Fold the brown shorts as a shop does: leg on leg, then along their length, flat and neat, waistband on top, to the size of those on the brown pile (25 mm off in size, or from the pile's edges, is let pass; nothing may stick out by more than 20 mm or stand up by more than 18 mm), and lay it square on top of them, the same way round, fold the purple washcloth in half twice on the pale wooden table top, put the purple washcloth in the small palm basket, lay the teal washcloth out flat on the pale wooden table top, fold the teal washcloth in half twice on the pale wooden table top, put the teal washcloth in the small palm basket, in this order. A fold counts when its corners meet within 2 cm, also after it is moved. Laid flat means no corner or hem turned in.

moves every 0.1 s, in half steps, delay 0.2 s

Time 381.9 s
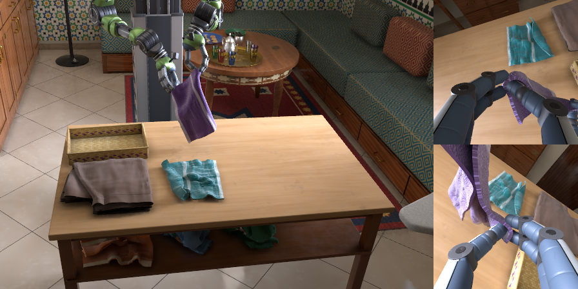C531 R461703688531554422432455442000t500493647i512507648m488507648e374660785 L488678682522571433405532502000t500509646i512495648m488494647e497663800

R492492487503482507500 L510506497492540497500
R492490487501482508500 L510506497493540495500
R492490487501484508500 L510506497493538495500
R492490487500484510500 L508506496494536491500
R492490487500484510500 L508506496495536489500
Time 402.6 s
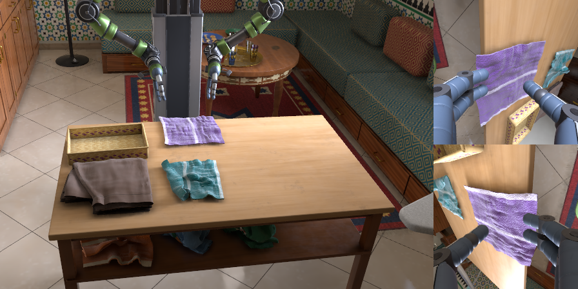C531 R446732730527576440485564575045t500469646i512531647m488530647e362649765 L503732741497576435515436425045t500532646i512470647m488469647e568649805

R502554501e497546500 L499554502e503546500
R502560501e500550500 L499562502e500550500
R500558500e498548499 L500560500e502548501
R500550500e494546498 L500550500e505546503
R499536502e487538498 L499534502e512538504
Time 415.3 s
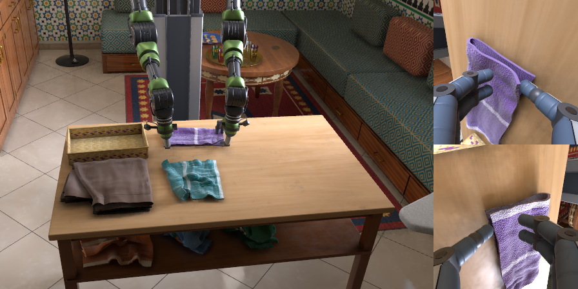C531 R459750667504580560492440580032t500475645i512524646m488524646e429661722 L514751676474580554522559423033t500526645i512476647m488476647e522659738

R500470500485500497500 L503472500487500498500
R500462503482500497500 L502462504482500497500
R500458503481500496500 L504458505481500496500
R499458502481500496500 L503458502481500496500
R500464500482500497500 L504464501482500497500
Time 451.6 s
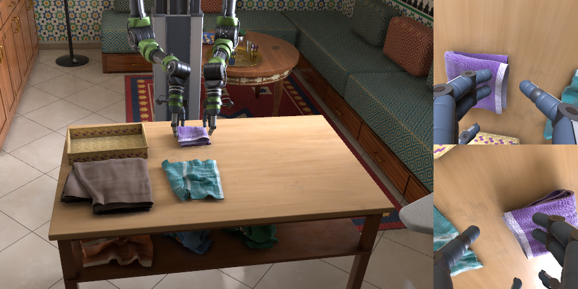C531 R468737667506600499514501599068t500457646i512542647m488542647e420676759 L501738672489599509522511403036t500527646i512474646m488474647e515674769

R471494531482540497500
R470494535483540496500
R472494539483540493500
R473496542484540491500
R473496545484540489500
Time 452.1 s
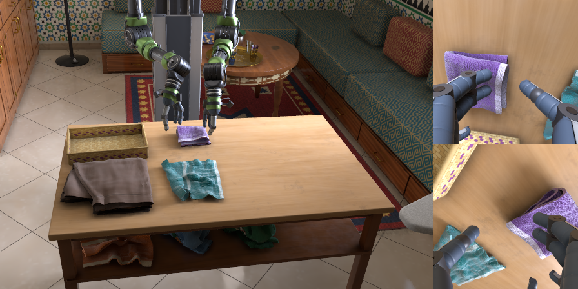C531 R462735674505598483547513587069t500456646i512543647m488543647e415678768 L501738672489599509522511403036t500527646i512474646m488474647e515674769

R474496548485540487500
R475496553483540486500
R477498557484540484500
R480498559485538482500
R482500561485538480500
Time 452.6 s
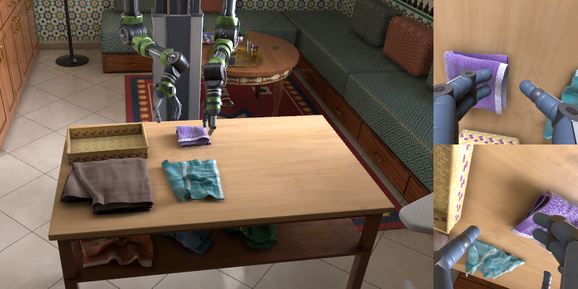C531 R456734684506595468573517566069t500456646i512543647m488543647e408678777 L501738672489599509522511403036t500527646i512474646m488474647e515674769

R482502563485538480500
R486502566486538478500
R489504568486538478500
R493506569486538475500
R496506568486536475500
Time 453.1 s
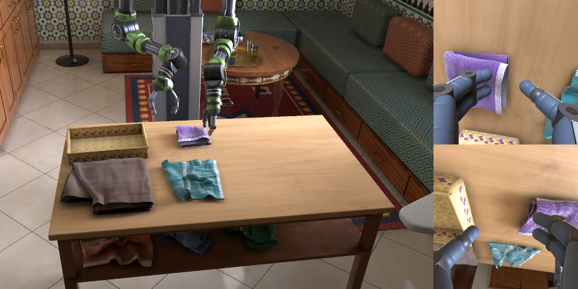C531 R452733696509589456590512542069t500456646i512543647m488543647e397676785 L501738672489599509522511403036t500527646i512474646m488474647e515674769

R499508568487536474500
R501510569488534472500
R506512568486534471500 L497502505
R507512566486534471500 L493502507
R511514564487534469500 L488502511498500499500
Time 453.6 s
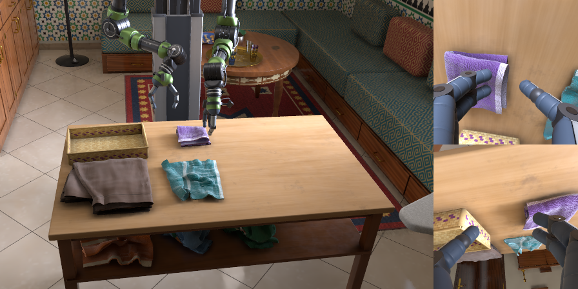C531 R451734712511581442599494511069t500456646i512543647m488543647e387674786 L500738672489599509522511403036t500527646i512474646m488474647e515674769

R512516562489532468500 L485502511
R516518560487530466500 L480504515497500498500
R516518558487530466500 L477506516498502496500
R518520554487528466500 L475508519498502496500
R522520549488528465500 L473510518497502498500
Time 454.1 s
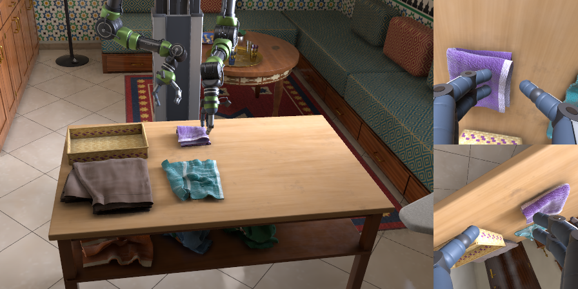C531 R453736725513572432596473490069t500456646i512543647m488543647e381673780 L498738673490599508522510403036t500527646i512474646m488474647e515675771

R524522546489526463500 L473514518495502497500
R526522543489526463500 L474516516
R526524540489524463500 L476518517496502495500
R526524536489524463500 L477522516
R527524531489522463500 L478526514496502495500
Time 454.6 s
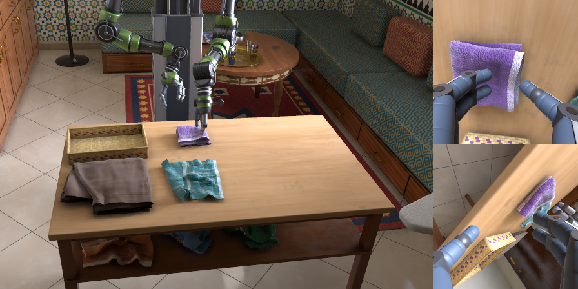C531 R458741737515559421579444473069t500456646i512543647m488543647e381673772 L492741677493600505521507402036t500527646i512474646m488474647e514676774

R527524528490520461500 L482526512
R526522526490520461500 L485528511495502497500
R526522523490518461500 L487528508
R526522518490518461500 L489530505495502497500
R526522516490516461500 L492528504
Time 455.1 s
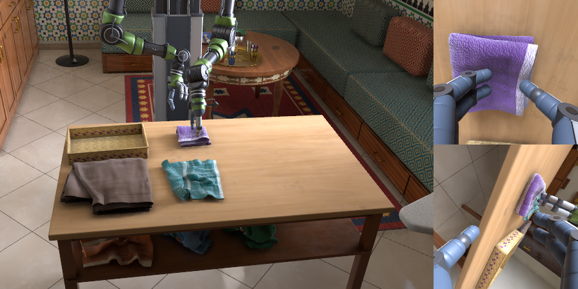C531 R464746743517547413553422468069t500456646i512543647m488543647e387675768 L487746680497600503520504402036t500527646i512474646m488474647e513676776

R522520513490514461500 L495526504498500496500
R521520512490514461500 L496522502
R519518511490512461500 L497518500498500499500
R516516509491510464500 L499514502498502499500
R511512505494506477500 L499510502
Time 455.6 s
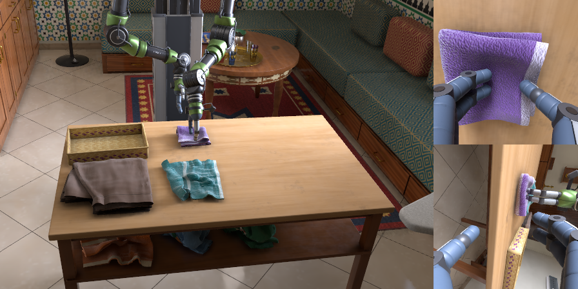C531 R469750747517535408523408469069t500456646i512543647m488543647e392676767 L485752680499600501519501402036t500527646i512474646m488474647e512676776

hold
R502504501501500496500
Lt500501500
R499502502500500500500
hold
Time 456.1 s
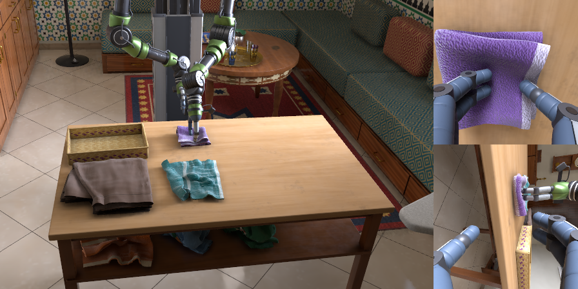C531 R472751748518528406506404473069t500456646i512543647m488543647e394676767 L485753680500600500518500402035t500527646i512474646m488474647e512676775

Li500500501
L499506504
L499506509
R500502500 L497506515
L496504524t500501500i500499500
L494504533i500498500
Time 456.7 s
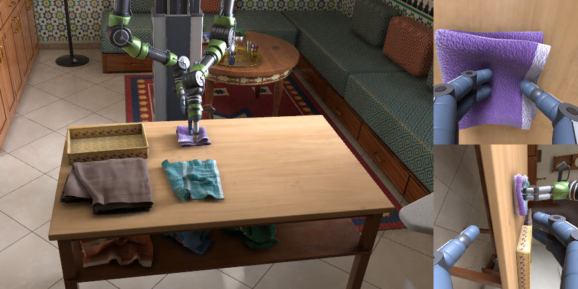C531 R472751748518528406505404472069t500456646i512543647m488543647e394676766 L485753681500600500518500402035t500527645i512475647m488474646e512676776

L494506540
L493506544i500497500
L493506549
L493506551t500499500i500497501m500498501
L493506556i500496501
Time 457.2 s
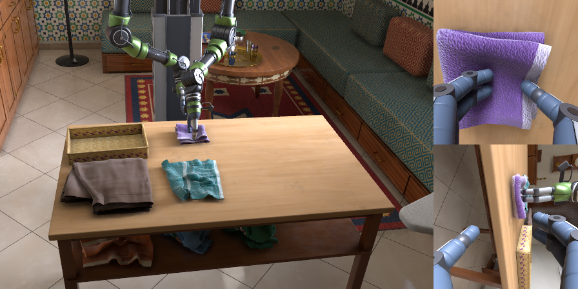C531 R472751747518528406505404472069t500456646i512543647m488543647e394676766 L484753686500600500518500402036t500528645i512476646m488475646e513677781

L491506558
L490506559
L491504558
L491506558m500498500
L493506556
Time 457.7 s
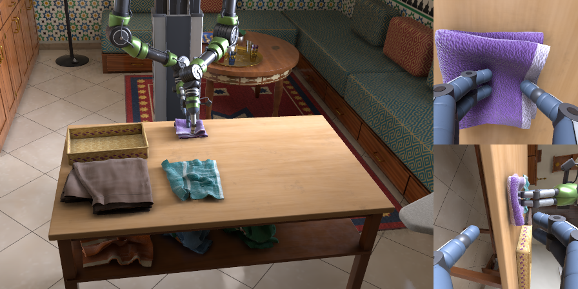C531 R472751747518528406505404472069t500456646i512543647m488543647e394676766 L482753697500600500518500402036t500527645i512474646m488475647e517678790

L490506552
L493506549
L495504543m500498501
L495504538
L495506531t500499501i500496501
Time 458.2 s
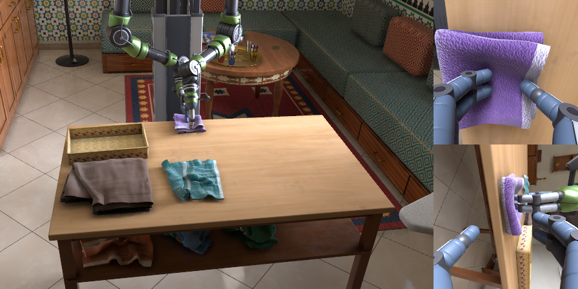C531 R472751747518528406505404472069t500456646i512543647m488543647e394676766 L480753709500600500518500402036t500527645i512474646m488474646e521678798

L496506527m500498500
hold
Li500497501
L501506506
hold
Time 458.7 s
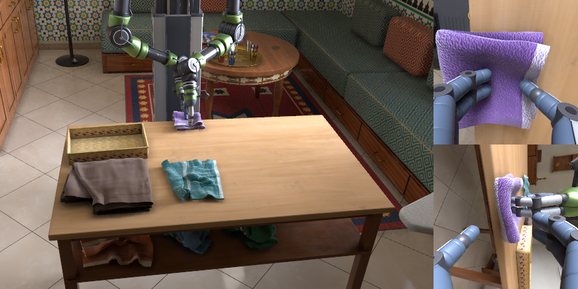C531 R472751747518528406505404472069t500456646i512543647m488543647e394676766 L479753715500600500518500402036t500527646i512474647m488474647e523678801

Lt500501500
Rt500504500i500496500m500496500 L502504504
Rt500505500i500495500m500495500 L502496504t500501499
L502486504500500503500m500499501
Rt500505500i500495500m500495500 L506474502i500498500
Rt500501500i500499500m500499500 L508466499499498504500i500499500
R501504496t500504500i500497500m500497500 L514460498498500506500i500502499m500501499
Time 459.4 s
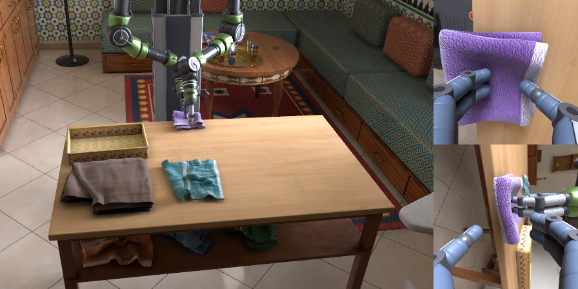C531 R472751747518528406505404472061t500461646i512539647m488539647e394676766 L479751716499600500518500402037t500527645i512472647m488473647e524678802

R504508488i500497500m500497500 L518458498498500506500
R504512481 L527456497498500506500
R504514476 L534456497498500506500m500501500
R505514472 L542458495499500509500
R507512469 L552464495499500509500
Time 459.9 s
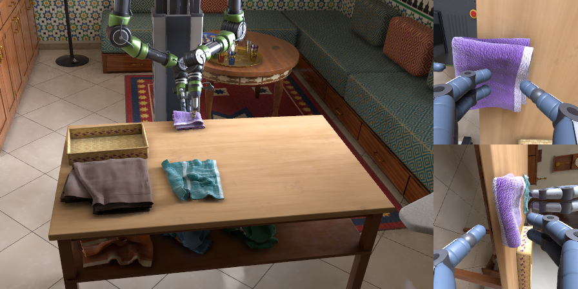C531 R472752745518528406505404472053t500465646i512535647m488535647e394676767 L483741715494600499519500402037t500527645i512473646m488474646e526677806

R507512466 L561468494499500509500
R507512466 L567472495498500506500
R506510467 L569478495498500506500
R506506467 L571482496498500506500
R506504470 L569488495498500506500
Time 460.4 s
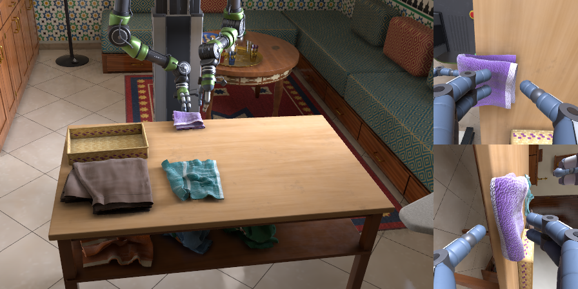C531 R473755738518528406505404472053t500465646i512535647m488534647e394676770 L494734713488599498518501402036t500527645i512473646m488474646e526676813

R504504473 L567490495
R503504478 L558494497498500503500
R503502482 L547498499
L530500499499500502500
hold
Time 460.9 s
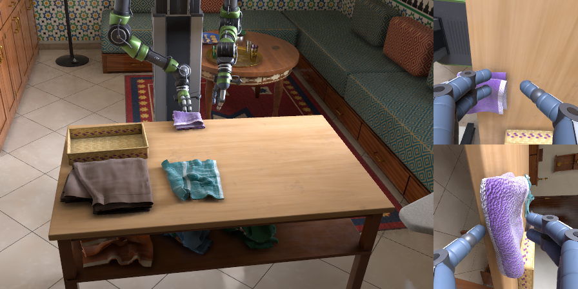C531 R475755731518528406506404472053t500465646i512535647m488534647e394676772 L509730712484599497518500402036t500527645i512473646m488474646e521675817

hold
hold
R499504502t500505500i500496500m500496500
R499506502t500512500i500488500m500488500
R500508503t500512500i500488500m500488500
Rt500508500i500488500m500488500
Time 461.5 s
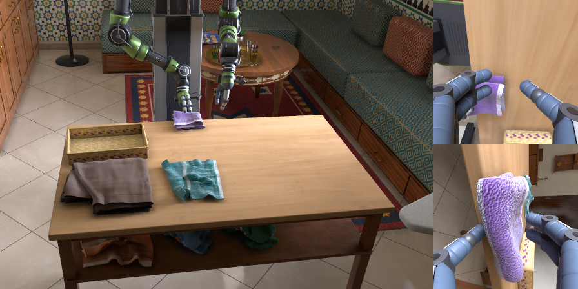C531 R475755730518528406505404472049t500467646i512533647m488533647e394676772 L513730712483599497518500402036t500527645i512473646m488474646e519675817

R500506503t500504499i500497499m500497499
R500506503t500504500i500497500m500497500
R500506503t500503499i500498499m500498499
R500506503t500506498i500496499m500495499
R500506503t500501500i500499500m500499500
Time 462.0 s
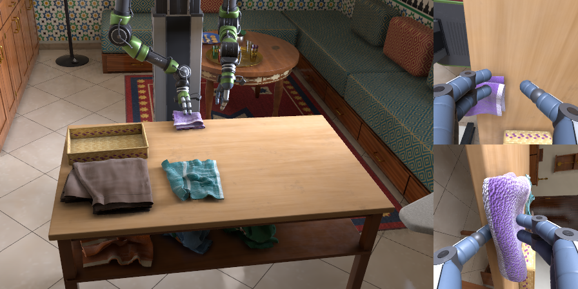C531 R475756730518528406506404472026t500479645i512521646m488521647e395677772 L513730712483599497518500402036t500527645i512473646m488474646e519675817

R500506503t500503500i500498500m500498500
Rt500505499i500496499m500496499
R499504502t500507498i500494499m500495499
Ri500496499
Rt500502500i500498500m500498500
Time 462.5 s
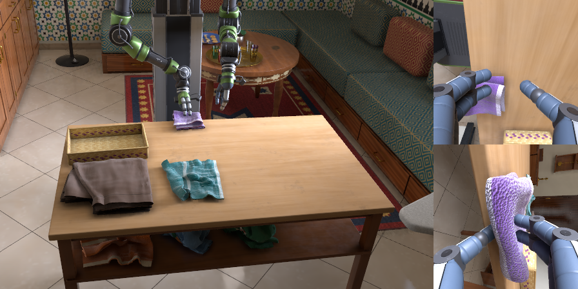C531 R475757731518528406505404472017t500484644i512518646m488517646e395677772 L513730712483599497518500402036t500527645i512473646m488474646e519675817

Rt500500501m500499500
hold
Rt500501500m500498500
R499504502i500498500
hold
R500504503t500502499m500498499
R500504503i500498499m500497499
hold
R499504502
hold
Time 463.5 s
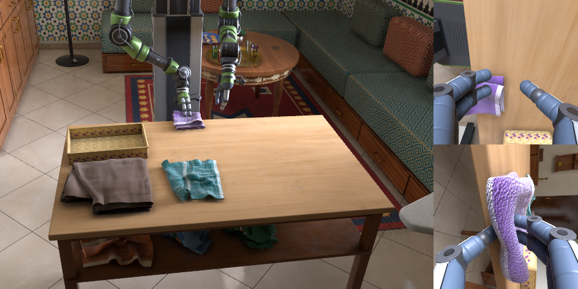C531 R475757731518528406505404472013t500486644i512516646m488516646e395677772 L513730712483599497518500402036t500527645i512473646m488474646e519675817

Rt500502500i500498500
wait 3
Ri500497499
hold
hold
R500492503
R500480503
R499470502503500500500t500502499
R497466500
R496460499504500501500
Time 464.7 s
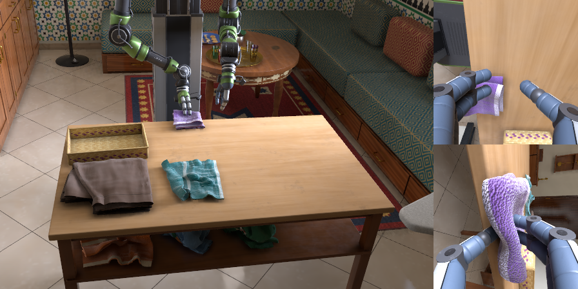C531 R475756731518528406506404472012t500486645i512515646m488515646e395677772 L513730712483599497518500402036t500527645i512473646m488474646e519675817

R497456498
R495452497504502501500
R493450495504504501500
R490448493506508502500
R490446490506510502500t500502500
